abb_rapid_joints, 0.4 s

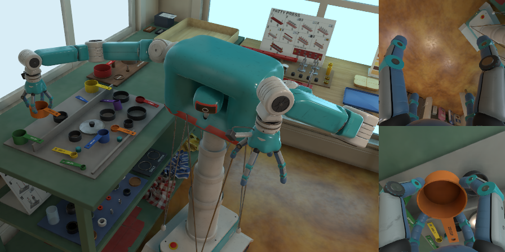R joints 27 75 -13 71 74 -97 -135, 418 -635 112, 1 0 -100, -61 79 -1, 72, tips 0 -43 123, 43 0 123, 0 43 123, -43 0 123. L joints 88 80 -54 97 -72 113 -47, 421 371 366, 1 0 -100, 1 -100 0, 126, tips 0 73 123, 73 0 123, 0 -73 123, -73 0 123. Torso joints 475. Base. Camera 1117 613 987, -68 -45 -58, -60 80 7
T_ROB_R: MoveAbsJ [26.9,74.6,-12.5,71.3,73.9,-97.3,-134.9], vmax, fine, tool0;
T_ROB_R: g_MoveTo 72.5;
T_ROB_R: Set_thumb [0.0,-43.1,122.9];
T_ROB_R: Set_index [43.3,0.0,122.9];
T_ROB_R: Set_middle [0.0,42.8,123.0];
T_ROB_R: Set_ring [-42.6,0.0,123.0];
T_ROB_L: MoveAbsJ [88.5,80.1,-53.9,97.5,-71.6,112.6,-46.8], vmax, fine, tool0;
T_ROB_L: g_MoveTo 126.1;
T_ROB_L: Set_thumb [0.0,72.7,123.1];
T_ROB_L: Set_index [72.8,0.0,123.1];
T_ROB_L: Set_middle [0.0,-72.8,123.1];
T_ROB_L: Set_ring [-72.8,0.0,123.1];
Set_torso [475.0];
Set_base [0.0,0.0,0.0];

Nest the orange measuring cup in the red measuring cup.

T_ROB_R: MoveAbsJ [16.7,78.0,-4.8,76.7,76.9,-97.2,-107.4], vmax, fine, tool0;
T_ROB_R: g_MoveTo 57.9;
T_ROB_R: Set_thumb [0.0,-34.1,121.4];
T_ROB_R: Set_index [30.3,0.0,120.7];
T_ROB_R: Set_middle [0.0,28.4,120.6];
T_ROB_R: Set_ring [-28.5,0.0,120.6];
T_ROB_L: MoveAbsJ [88.5,80.1,-53.9,97.6,-71.5,112.6,-46.8], vmax, fine, tool0;
